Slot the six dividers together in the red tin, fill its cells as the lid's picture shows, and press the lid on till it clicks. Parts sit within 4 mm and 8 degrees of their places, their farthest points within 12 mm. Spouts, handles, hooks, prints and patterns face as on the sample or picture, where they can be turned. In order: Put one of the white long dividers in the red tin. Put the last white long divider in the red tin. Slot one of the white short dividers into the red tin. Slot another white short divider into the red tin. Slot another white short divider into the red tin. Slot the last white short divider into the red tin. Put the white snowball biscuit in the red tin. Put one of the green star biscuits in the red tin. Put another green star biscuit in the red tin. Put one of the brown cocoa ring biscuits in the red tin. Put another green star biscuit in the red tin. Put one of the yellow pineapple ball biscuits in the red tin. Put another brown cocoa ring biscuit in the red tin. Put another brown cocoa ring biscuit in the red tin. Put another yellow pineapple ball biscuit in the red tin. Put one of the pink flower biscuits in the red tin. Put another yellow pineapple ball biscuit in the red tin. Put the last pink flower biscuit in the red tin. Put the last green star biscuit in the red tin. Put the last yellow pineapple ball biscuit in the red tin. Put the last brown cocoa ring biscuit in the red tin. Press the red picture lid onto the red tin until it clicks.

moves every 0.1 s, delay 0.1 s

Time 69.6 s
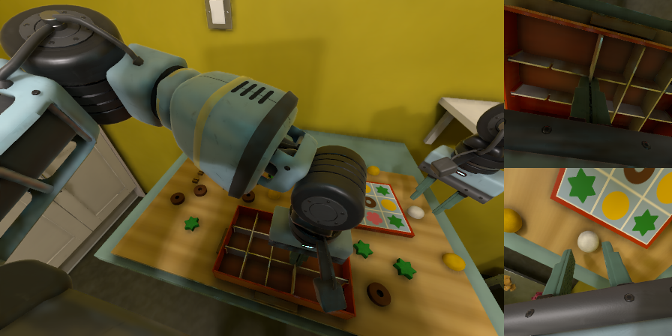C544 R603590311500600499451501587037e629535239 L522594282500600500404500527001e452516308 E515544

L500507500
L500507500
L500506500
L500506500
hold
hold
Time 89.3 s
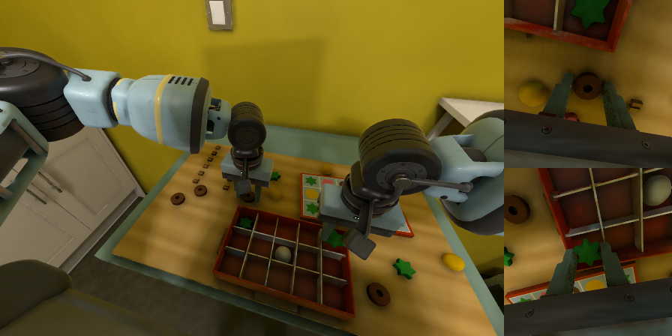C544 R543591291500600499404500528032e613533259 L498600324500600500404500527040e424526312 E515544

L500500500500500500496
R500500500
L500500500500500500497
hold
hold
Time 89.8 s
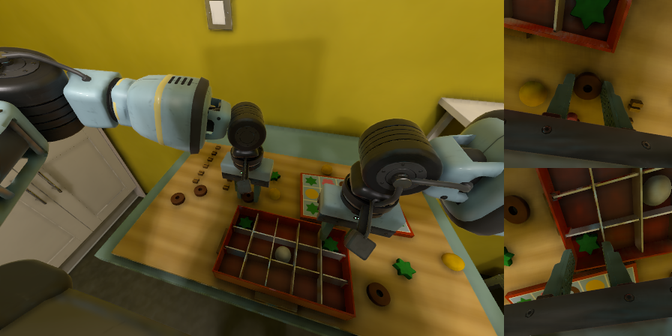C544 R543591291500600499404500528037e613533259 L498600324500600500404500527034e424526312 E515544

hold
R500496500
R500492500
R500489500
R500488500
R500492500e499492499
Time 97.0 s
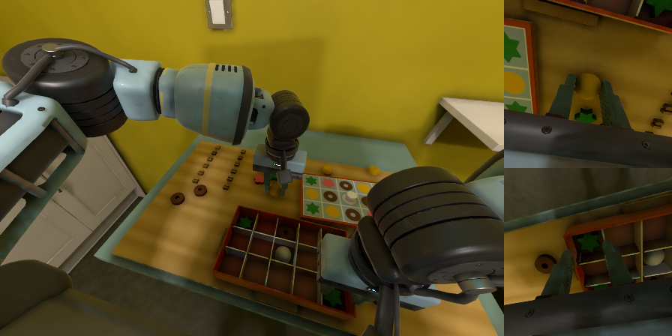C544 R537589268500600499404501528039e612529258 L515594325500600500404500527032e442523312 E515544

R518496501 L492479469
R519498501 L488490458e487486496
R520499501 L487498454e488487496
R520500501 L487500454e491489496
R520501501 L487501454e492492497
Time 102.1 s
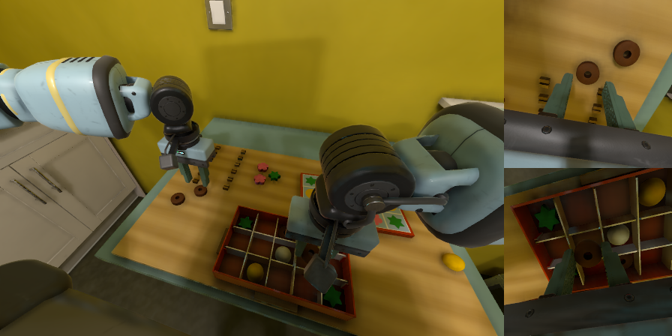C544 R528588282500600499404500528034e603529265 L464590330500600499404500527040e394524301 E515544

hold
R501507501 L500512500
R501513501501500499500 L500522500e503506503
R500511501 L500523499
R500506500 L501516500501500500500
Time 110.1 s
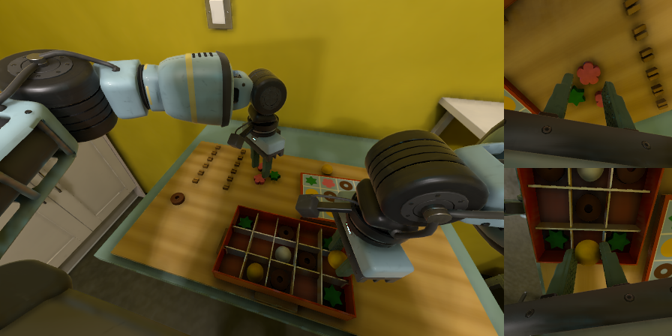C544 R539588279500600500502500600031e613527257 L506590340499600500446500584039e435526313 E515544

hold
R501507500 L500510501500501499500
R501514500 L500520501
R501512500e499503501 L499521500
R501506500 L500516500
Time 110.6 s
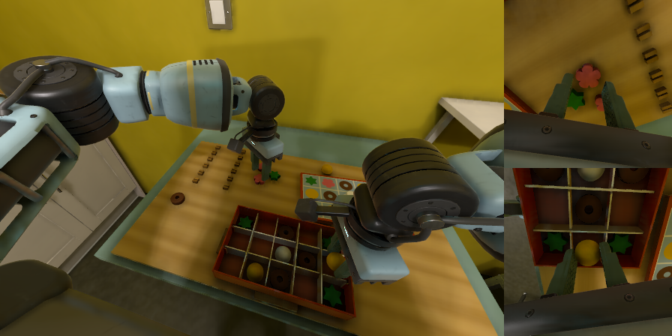C544 R539591279499600500501500600031e613529257 L506594340500600500446500584039e434529313 E515544

R500502500 L500509499
L500503499
hold
R500500500500500500510 L500499500500500500497
R500500500500500500505 L500500500500500500496
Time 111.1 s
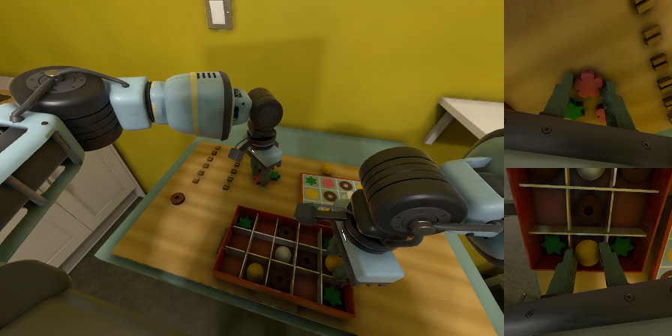C544 R540593279500600500501500600031e613529257 L506599340500600500446500584039e434531314 E515544

L500500500
L500500500500500500497
hold
hold
R500498501 L500498500
R502492503500499500500 L500490500e500491498
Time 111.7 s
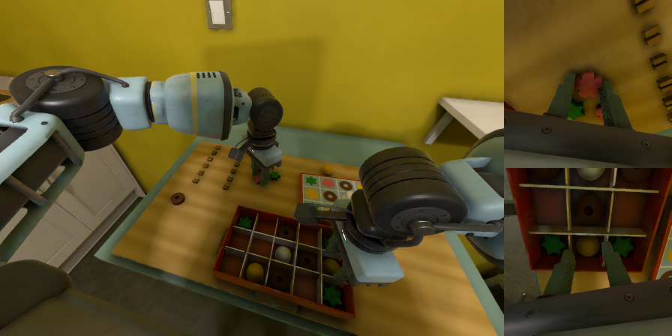C544 R540593279500600500501500600036e613529257 L506599340500600500446500584034e434531314 E515544

R506486507500497500500 L500481498500500500496
R515487517500492500500 L503473491500497500509
R523491528500487500500 L505470482500492500500
R527496535500485500500 L508480472500487501500
R530499537500484500500e505503495 L510492464499484501500e502488497
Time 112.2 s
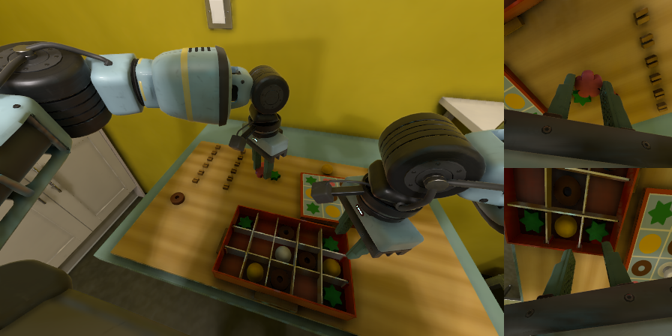C544 R547587289499600500487500599036e616528254 L508586334500600501439500579034e434524312 E515544

R530500538500484500500 L511499461499483500509e505488497
R530500538500484500500 L511500461500483500509
R530501537500483499500 L511500460500483500500
R530500538501483499500 L511500460499483500500
R529499538501483500500 L510500461499482500509
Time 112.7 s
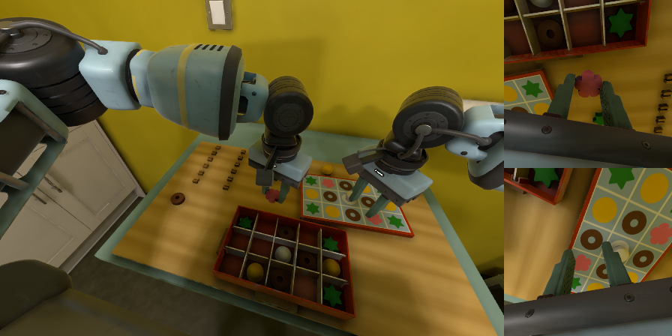C544 R564587310500600499457501590036e617531254 L514586313500600500417500556034e437519311 E515544

R529499537501483500500 L511500461500482500500e515488495
R530500538501483500500 L511500461500483500500e517487494
R530500538500483500500 L511500460500483500500e518489494
R529500538500484499500 L511501461499482500500e519491494
R529500538501484499500 L511500461499483499500e521490492
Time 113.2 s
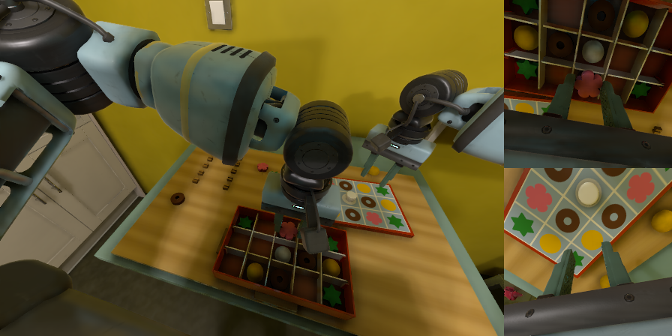C544 R581587330499600498431501573036e612534259 L520586291500600500403500526034e445513308 E515544

R527501534501485500500 L510500464500484499500
R524502531501486500500 L509501468500486500500
R518505526501489499500 L507502473500488500500
R512509518501492499500 L505503480500491500500
R507508510 L503503488500494500500
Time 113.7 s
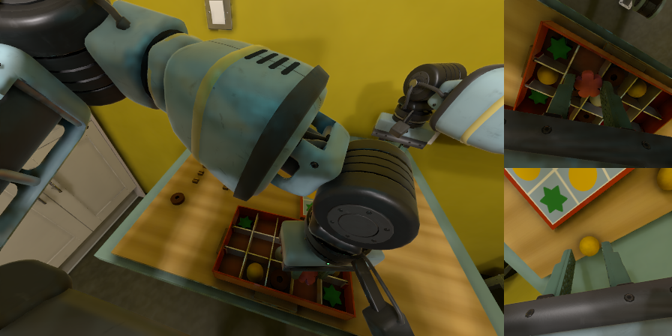C544 R594589346500600499416500554036e598536269 L524586273500600500400500500034e456508304 E515544

hold
R500500502 L501500500
R499499501500499500500
hold
R500500500
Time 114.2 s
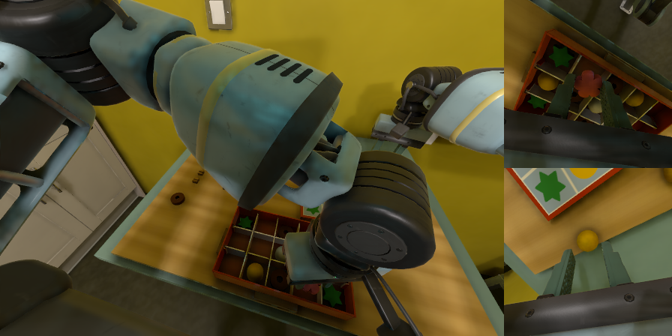C544 R595590348500600499414500551036e594537272 L525587271500600500400500496034e459507303 E515544

hold
R500508499 L500506500
R500519499500501499500 L500514500
R501523499 L500514500499501500500
R500519500 L500509500
R500511500 L500504500
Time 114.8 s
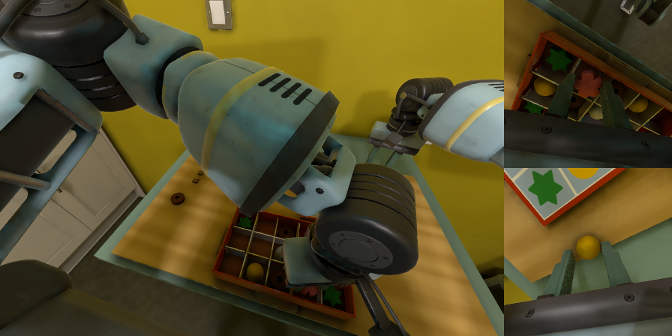C544 R595597348501600499414501552036e595540271 L525591271500600499400500497034e460510304 E515544

hold
hold
R500500500500500500497 L500500500500500500510
L500500500500500500505
hold
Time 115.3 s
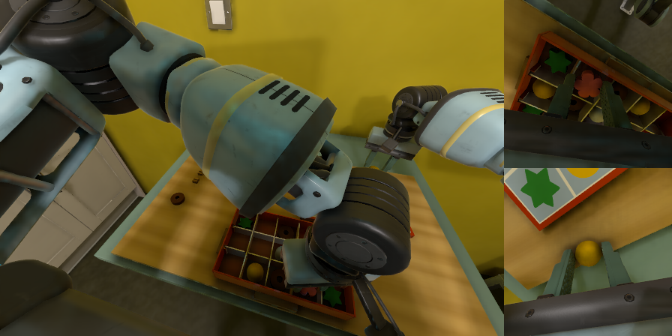C544 R595600348501600499414501552034e595542271 L525592271500600499400500497036e460511304 E515544

R500500500500500500497
hold
hold
hold
R500493500 L499495503
R500484500 L498487508
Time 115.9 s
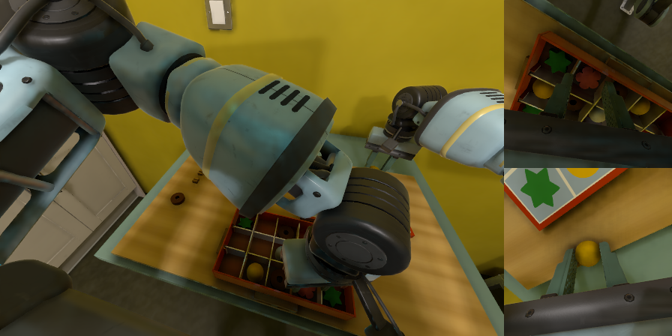C544 R595600348501600499414501552031e595542271 L525592271500600499400500497039e460511304 E515544

R495474496500499500500 L496486521500499500500e485492501
R488468490500498500500 L493491535500498500500e479498505
R479475482500497500500 L491496543e476505508
R471488474500497500500 L491499547500499500500
R466496470500496500500e523493483 L491500549500498500500
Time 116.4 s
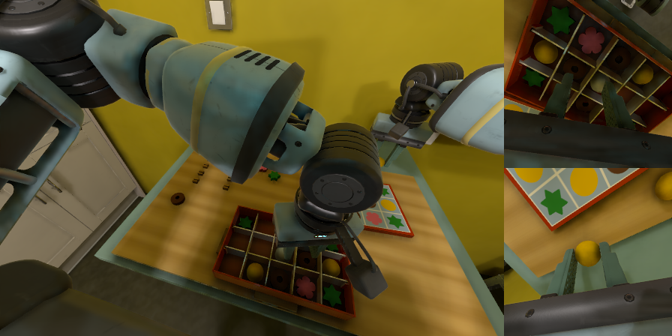C544 R590587344501600499413501549031e601535268 L522587285500600499400500495039e451510306 E515544

R463498468500496501500e517492487 L491500550501498500500
R462501468499496501500 L490500550501498500500
R462501468499495500500 L491500550
R462502468499495500500 L490501550500498500500
R462500468499496501500 L490500550e495507503
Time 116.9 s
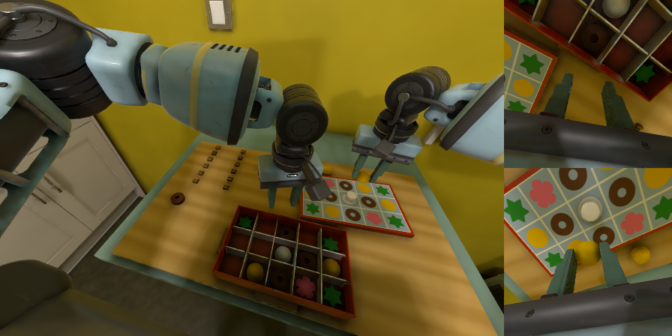C544 R570586327501600500409501542031e609532261 L517587313500600499400500492039e442516310 E515544

R462500467499496501500 L490499550501498500500
R462501467500495501500 L491500550501498500500
R462501468500495500500 L491501549
R463501469499496500500 L492501546500499500500
R464501470499496500500 L493504538500498500500e511508501
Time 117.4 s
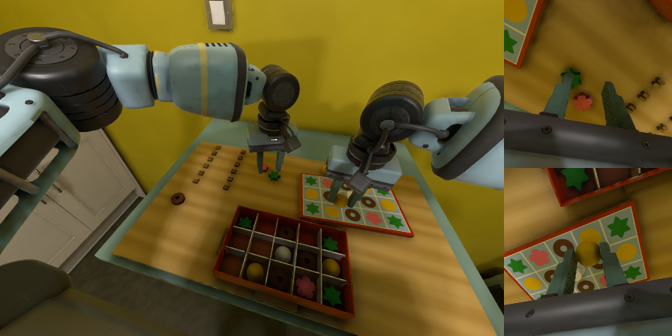C544 R549586309501600500406501534031e609531261 L512588340500600499401500489039e441522312 E515544

R465501470500496501500e488495508 L495508527e510507501
R471502475500496501500 L498506516
R479505482
R488506489499499500500
R496502496 L500500500
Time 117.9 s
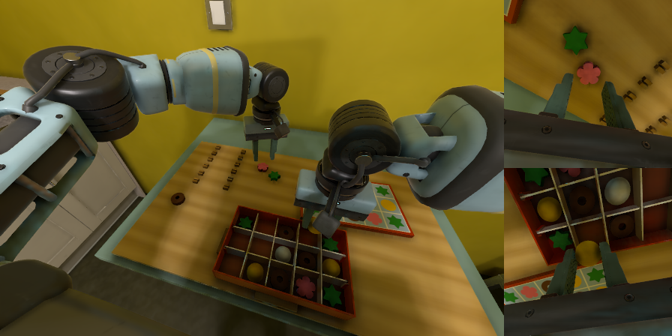C544 R533587296500600500404500528031e603530265 L510590353500600499401500487039e445526312 E515544

hold
hold
R500507501500499501500 L500511499501501500500
R500514501 L500521499501502500500
R500512500 L500522499
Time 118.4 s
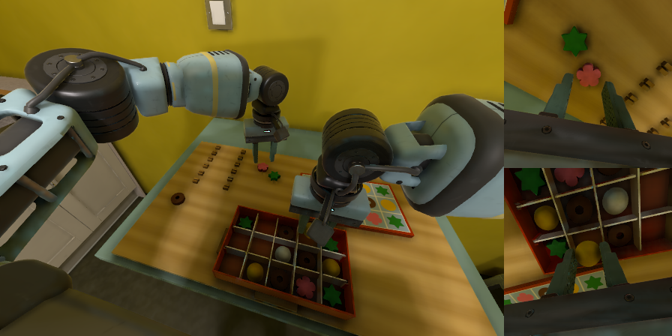C544 R531590294500600499404500527031e603531266 L509593353500600500401500488039e445526313 E515544

R500506500 L500516500
L500508500
R500501500
L500500500
R500500500500500500505 L500500500500500500497
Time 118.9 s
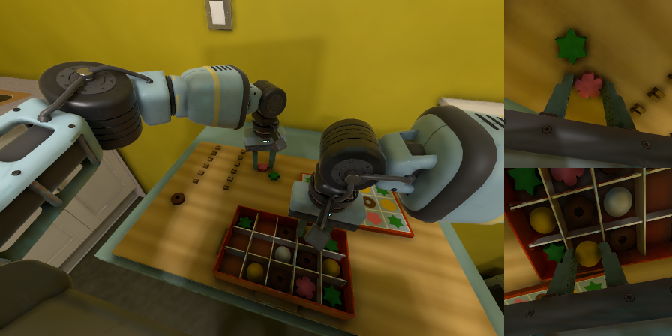C544 R531593294500600499404500527031e603533266 L509599353500600500401500489039e444530313 E515544

hold
L500500500500500500497
hold
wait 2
R501496502 L500495500
R503488506500501500500 L500485500
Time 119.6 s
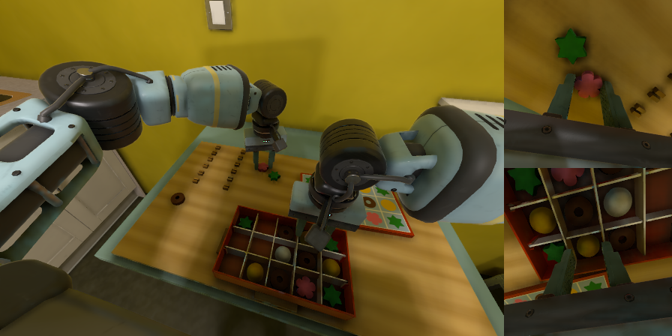C544 R531593294500600499404500527036e603533266 L509599353500600500401500489034e444530313 E515544

R508485516500502500500 L496475494
R515489531500504500500 L490470485500501500500e481477496
R520495541500506500500 L484475473e472475495
R522498546500506500500 L479487462500502500500
R523500547500506499500e491500506 L481496453
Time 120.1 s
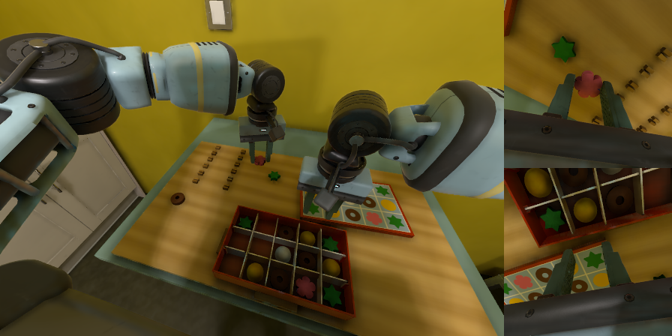C544 R537587306499600499406500533036e603531266 L505587346500600500401500490034e437521312 E515544

R523500548500507499500e488499507 L488499449499502500500
R524500548501507500500 L497501448499502501500
R524501548501506500500 L506501448499502501500
R523501546501506500500 L513501450499502500500e509492498
R521501544501506499500 L517501454499502500500e517491498
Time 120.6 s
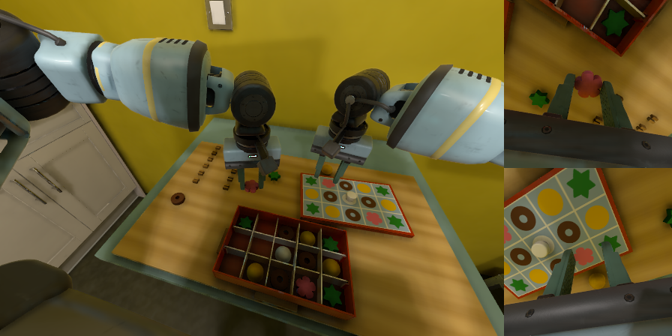C544 R550587332500600499410500544036e596533271 L501586319500600500400500493034e426515309 E515544

R518504537501505499500 L516502462e518494499
R513508527501503500500 L513503471500501500500e516496499
R508509517500502500500 L509503481e511496499
R503505507 L504502491
L501501498
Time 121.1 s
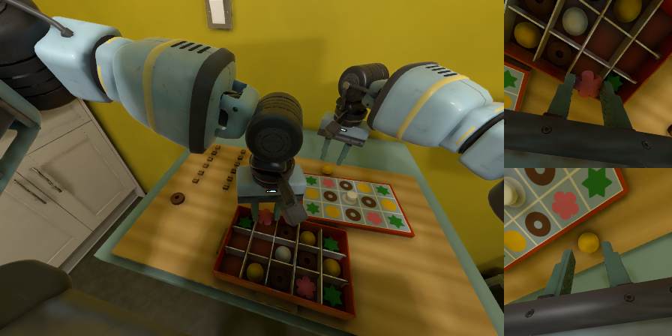C544 R559590349499600498414500551036e582536277 L508587301500600500400500496034e434511308 E515544

R499501500501500499500
hold
hold
L500508501499501500500
L500515501499502499500
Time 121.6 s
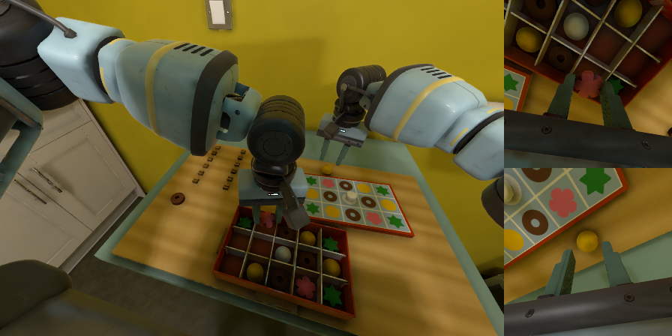C544 R559591350500600499414501551036e582536277 L509587300500600500400500496034e435512308 E515544

L500513501
L500507500500500500506
L500503500
hold
hold
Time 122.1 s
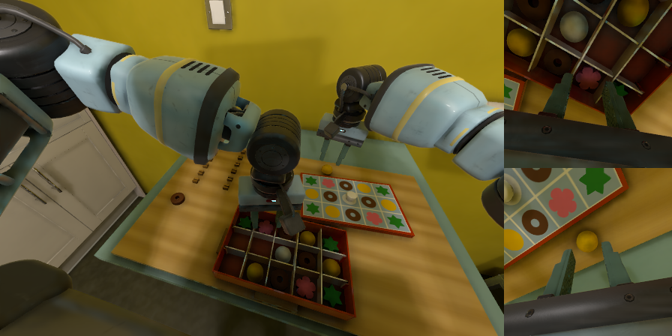C544 R559591350500600499414501551036e582536277 L509592300500600499400500497040e435515310 E515544

L500499501
L498492504
L496486510500498500500
L491488524500495500500
L487493537500493500500
R500500501 L489497545500491500500e489502500
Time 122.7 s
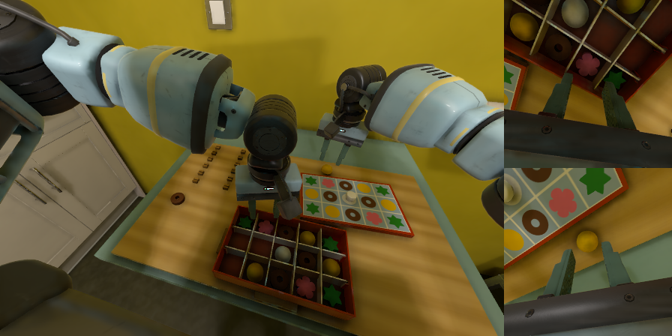C544 R559590350500600499414501551036e582536277 L507588306500600499400500494040e431514309 E515544

L494499549500489500500
R501500500 L506499549501489500500
L516501546501489500500
L525502540500490500500
L529502534500491500500e539508501
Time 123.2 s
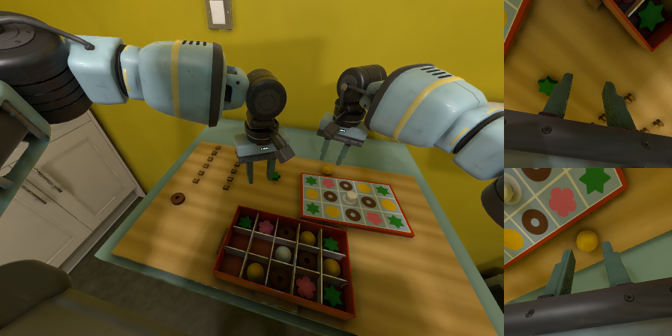C544 R559590350501600499414501551036e582536277 L507587332500600499403500474040e434518311 E515544

L525505524501493501500e535507499
R500500499 L518508515501496500500
L509506507501498500500
hold
L501500500
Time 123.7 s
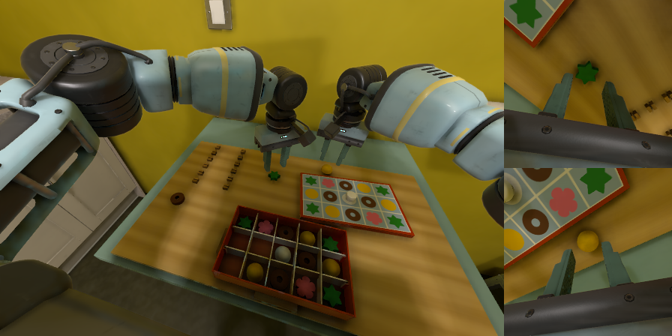C544 R559591350501600499414501551036e582536277 L517590344500600499407500464040e448523311 E515544

hold
L501502500
L501511499500499499500
L501520499
L500521500
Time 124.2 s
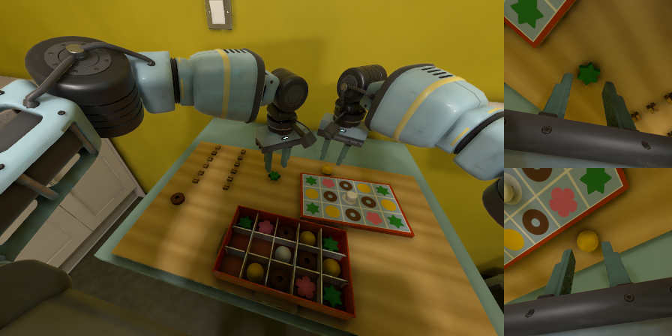C544 R559590350500600499414501551036e582536277 L518591344500600500407500463040e448524311 E515544

L500517500
L500509499
hold
L500500500
L500500501500500500497
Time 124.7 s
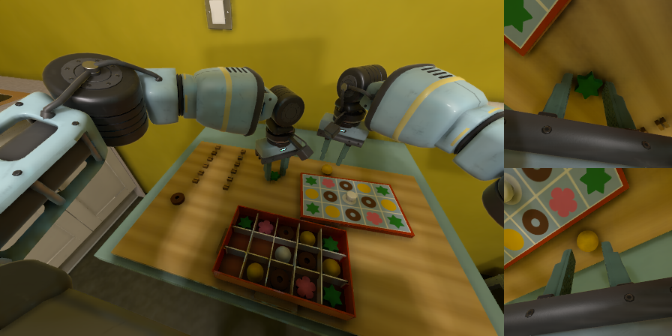C544 R559590350500600499414501551036e582536277 L518599343501600500407500463040e448528312 E515544

hold
L500500500500500500497
hold
L500500500500500500497
hold
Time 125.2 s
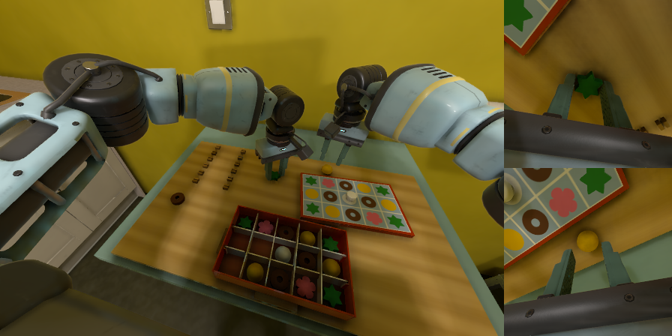C544 R559590350500600499414501551036e582536277 L518599343501600500407501463034e449528312 E515544

L500498500
L500490499
L499480498e498485497
L495472489500503500500e491480497
L491470478500507500500e481480497
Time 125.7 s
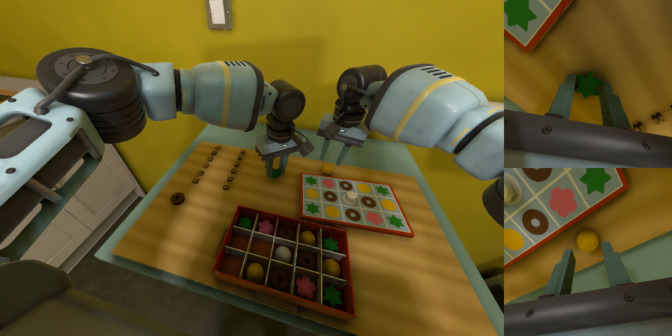C544 R559591350500600499414501551036e582536277 L518595343501600500407500463032e448525312 E515544

L485480466500510500500e474481497
L480492456500513500500e470484497
L478499452500515501500e472489497
L479500451499515501500e474491496
L479501451499515500500e477493496
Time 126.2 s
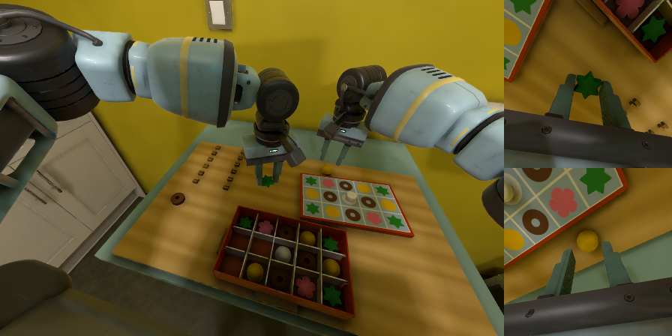C544 R559591350500600499414501551036e582536277 L509586324500600500402501483032e434515310 E515544

L479500451500515500500e479492495
L479500451500515500500e482493495
L479501451499514500500e486494495
L480501453499514501500
L481501457499513501500
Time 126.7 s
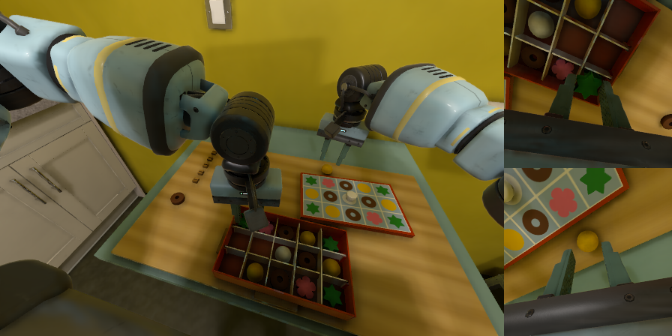C544 R559590350500600499414501551036e582536277 L499586299501600501400501508032e423511307 E515544

L485503466499510500500
L490504476499507500500
L495503487499504500500
hold
hold
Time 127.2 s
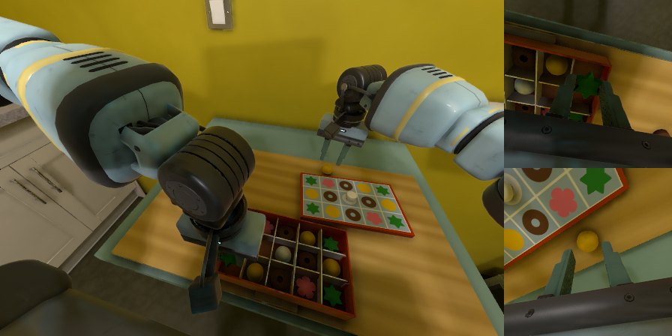C544 R559590350500600499414501551036e582536277 L490587281500600500404501527032e420510306 E515544

hold
R500511500500500501500 L500506500500500501500
R501521499 L501510500500501501500
R501523500 L501509500
R500517500 L500505500
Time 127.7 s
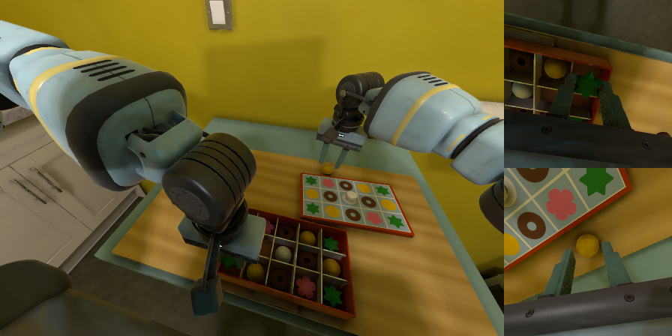C544 R559595350500600499414500551036e583539277 L491589280500600499404500528032e422511307 E515544

R499509500 L500502500
Le501496499
hold
R501501500500500500497 L500500500500500500507
R500501500500500500496
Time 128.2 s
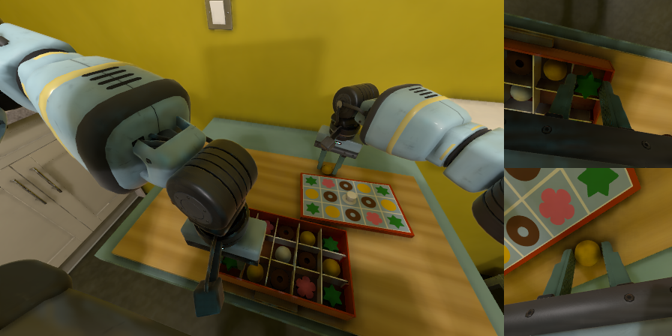C544 R559600350500600499414500551036e583541277 L491591281500600499404500528032e422511307 E515544

hold
R500500500500500500497
hold
hold
R500498500 L499499501
R500490500 L496495504
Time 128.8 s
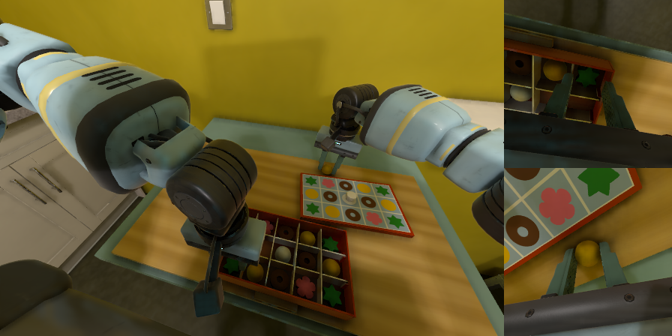C544 R559600350500600499414500551031e583541277 L491591280500600499404500528039e422511307 E515544

R498480499500501500496 L491491509
R492471493500504500509 L482492518
R485468486500507500500 L474496527
R475478477500511500500 L469499533
R465491470499515500509 L468500535e459511487
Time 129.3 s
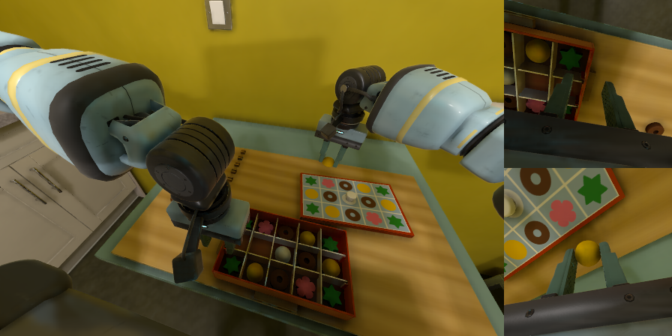C544 R556589347500600500417500556031e585535275 L483587288500600499404500528039e410513305 E515544

R462498466499518500509 L467500535e462510485
R461500466499518500500 L467500534e465511485
R462500466500518501509 L467500534501499500500e469512485
R461501466500518501500 L467500535e473511485
R462501467499518500500e492491501 L468501534
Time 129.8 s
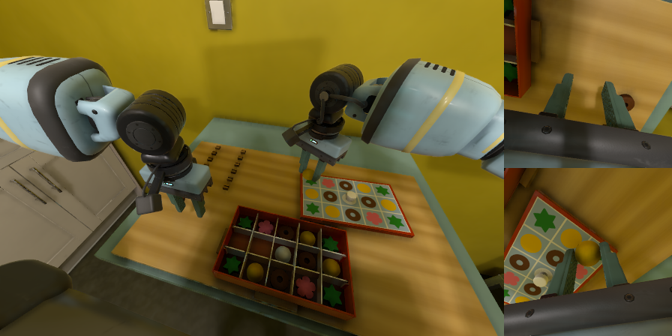C544 R536586329500600500439500579031e589531273 L465587308500600499404500528039e390520297 E515544

R461501467499517500500e490491502 L471502531
R462500467500518500500 L478505523
R462500466500518501500 L486507515
R462500466499518501500 L493505508
R462500467499518500500
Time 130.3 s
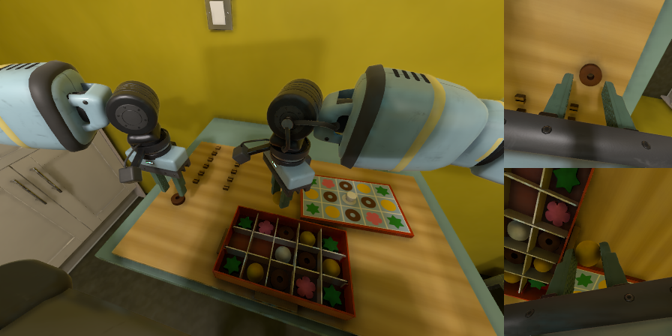C544 R515586311500600500469500595031e583528275 L451590322500600500404500527039e381525292 E515544

R463501468500517500500
R466502471500515500500
R474504477500512500500
R482505484500509500500
R491504492
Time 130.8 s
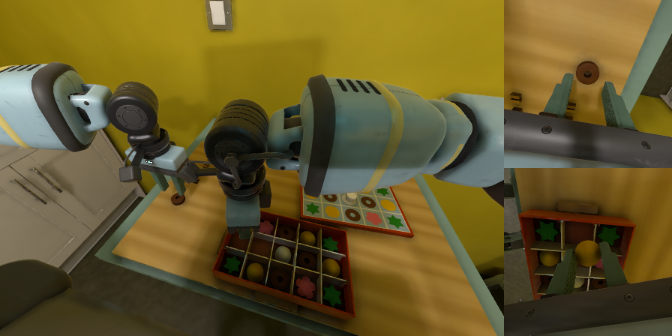C544 R496587295500600500498500600031e571525278 L451590323500600500404500527039e381525292 E515544

hold
hold
hold
R501507500 L500512499
R501514500 L500523499499500500500
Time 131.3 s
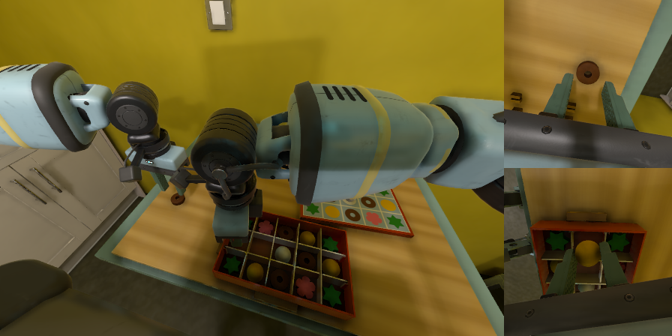C544 R493588293500600500501500600031e569526278 L451591323500600500404500527039e381525292 E515544

R501513501500501501500e500505501 L500523500
R500506501 L500517500
R500502500500500500500 L500509499
L500503500
hold
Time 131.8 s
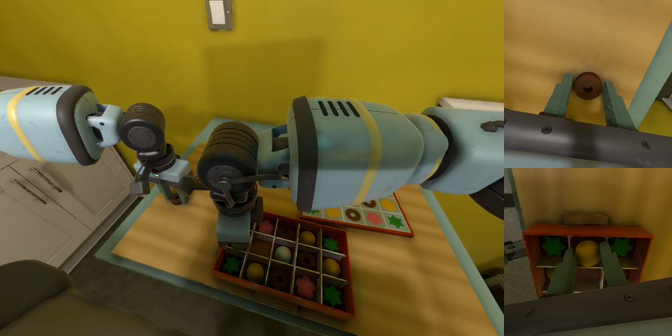C544 R494593293499600500502500600031e569527278 L451599322500600499404500527039e381528293 E515544

R500500500500500500510 L500500500500500500497
R500500500500500500505 L500500500500500500496
hold
hold
R500499500
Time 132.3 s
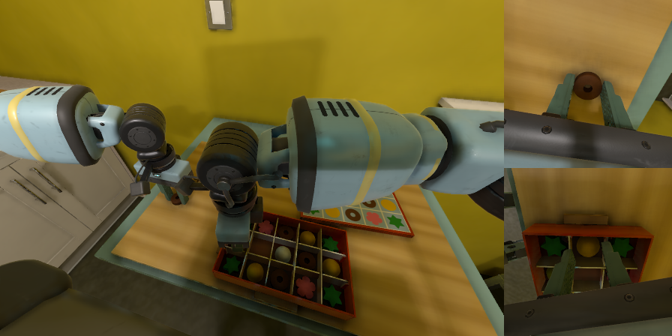C544 R494593293499600500502500600036e569527278 L451600322500600499404500527035e381529293 E515544

R500496500
R500492500
R500489500
R500488500
R500492500
